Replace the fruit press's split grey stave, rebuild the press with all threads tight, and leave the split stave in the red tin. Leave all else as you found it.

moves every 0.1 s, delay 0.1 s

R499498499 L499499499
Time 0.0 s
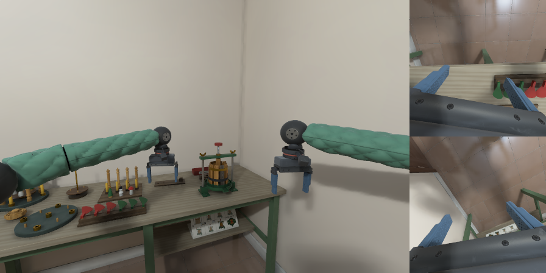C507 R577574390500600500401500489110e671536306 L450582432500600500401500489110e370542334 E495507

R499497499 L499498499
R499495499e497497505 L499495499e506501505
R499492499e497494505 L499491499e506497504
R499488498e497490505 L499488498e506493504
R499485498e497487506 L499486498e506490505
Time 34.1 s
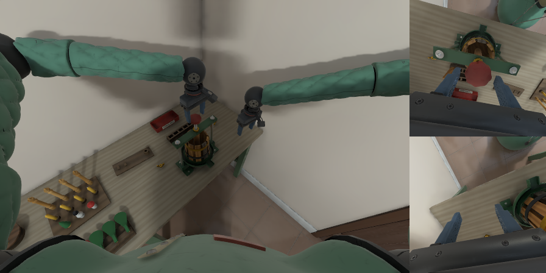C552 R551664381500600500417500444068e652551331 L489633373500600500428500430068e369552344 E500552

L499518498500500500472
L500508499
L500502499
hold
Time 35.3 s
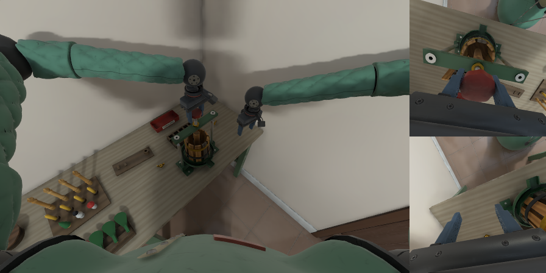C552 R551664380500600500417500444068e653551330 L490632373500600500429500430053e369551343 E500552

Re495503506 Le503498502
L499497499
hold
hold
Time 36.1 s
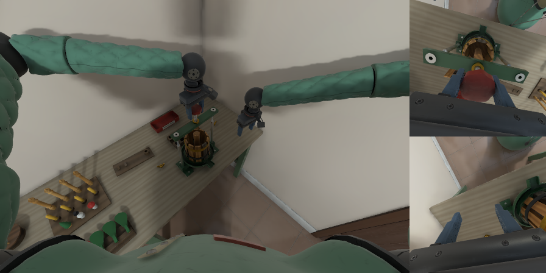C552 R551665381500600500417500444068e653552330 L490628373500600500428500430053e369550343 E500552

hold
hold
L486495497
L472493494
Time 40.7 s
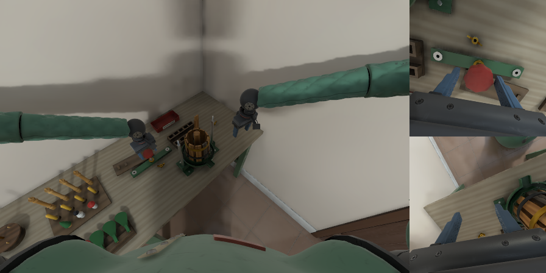C552 R544664378498600503417500444068e651553333 L423693363500600500427500432070e331576303 E500552

R443495474510499507500e475512520 L508453503503532502500e499476505
R442495474511499507500e473516520 L513460506504538502500e504480510
R443494476511500507500e471518521 L519468509504541502500e508483515
R445496476510500507500e468521521 L523474511504541501500e511485518
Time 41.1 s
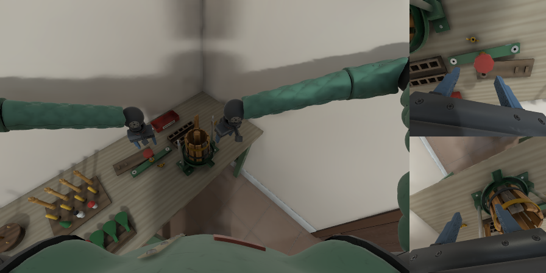C552 R520662368489598518417501444068e642556341 L427674366499600506403501474070e329565304 E500552

R453501478508500507500e470522518 L525480511504541500500e513489518
R462507482506500505500 L526483511505541500500e513492518
R477518489504500503500 L527486511505542499500e514494518
R490527494503500502500 L528489511504542498500e515494519
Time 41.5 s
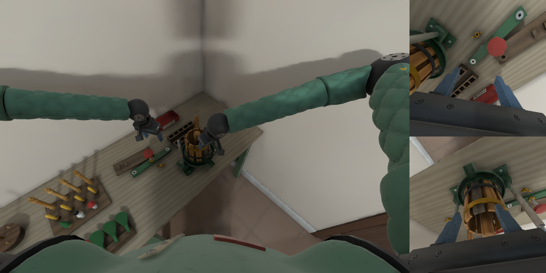C552 R501664359481594528417500444068e630564348 L437667371504599512406500534070e333560309 E500552

R499526497 L529490511504541497500e515493519
R502519498 L529493510503540497500e517496520
R501509499 L529494510503542496500e518498520
L528495509503542496500e518498520
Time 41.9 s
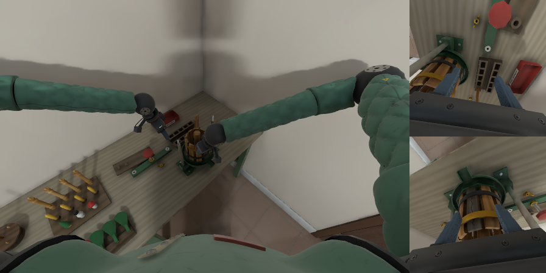C552 R500674358480593530417500444068e627573348 L449663376515598511442500582070e338556316 E500552

L528496509502542496500e522500523
L528496509501541496500e524504524
L529495509500541495500e525506524
L530496509500542495500e529510526
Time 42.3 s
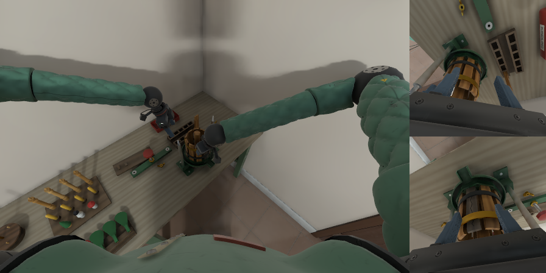C552 R500674358480593530417500444068e626573348 L460662381525597500500500600070e345555324 E500552

L531495510499541496500e533512528
L532497510498541496500e538515530
L531500510498539496500e540517529
L528506509498535496500e542519528
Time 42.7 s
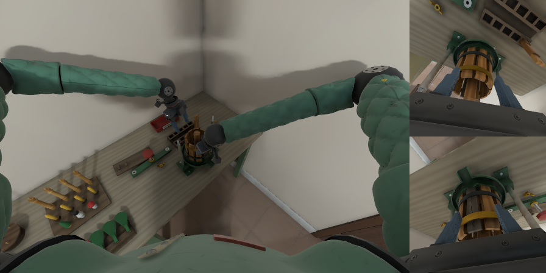C552 R500674358480593530417500444068e626574348 L473662386526595481557501582070e357559334 E500552

L520517505499527498500e536521522
L509525501499517499500e526522514
L502525499500509499500e517520508
L500519498
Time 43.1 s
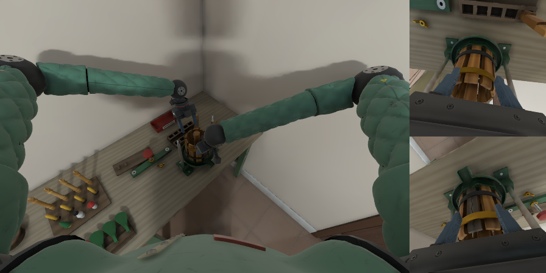C552 R499674358480593530417500444068e626574348 L480670388520593470582500557070e369565342 E500552

R497498502 L502509495
R495498506 L505502492
R495499508 L506499491
R496499508500499500500 L505499491
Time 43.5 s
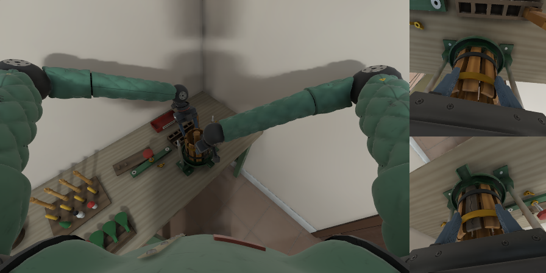C552 R499674359481594530417500444068e625573349 L481674387520594471583499556071e371568343 E500552

R496497508501495501500 L505497490499496500500
R498494509502491501500 L503495489498492499500
R499491510502487502500 L502492488498488499500
R500488510502485502500 L501490487498485499500e492499495
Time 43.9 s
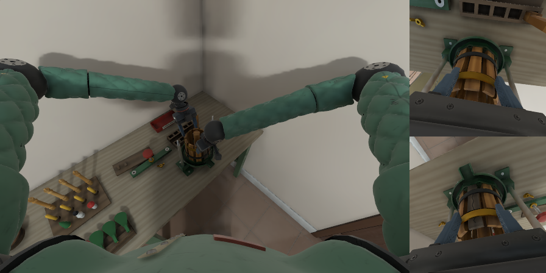C552 R499673360480594527421501438070e625571348 L480673386521594474578500562072e369567342 E500552

R500487510502483502500 L501488486498484498500e492498495
R500486510503482502500 L501487486498483498500
R499487510502482503500e502477501 L502489485498483498500
R499487511502482503500 L503489486498483498500
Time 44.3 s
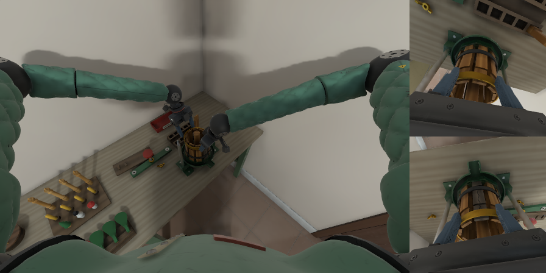C552 R502670363475594522435500424070e629563348 L477670383526594479564500577073e363564338 E500552

R498486512502483503500 L504488488498483497500
R497487510502484503500 L505489487499484497500
R495489508502486503500 L506491488499487497500
R494491506502489503500 L507493490499490497500e499502499
